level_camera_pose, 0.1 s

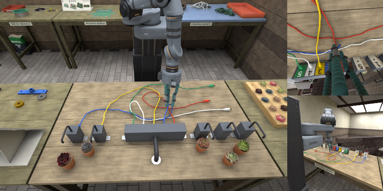R 149 646 557, 1 96 -29, 77 18 62, 28. Base. Camera 719, 0 72 69, 100 0 0
R537662389501596471577518562028 B500500500

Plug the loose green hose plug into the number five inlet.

R542664398504598481594503535028
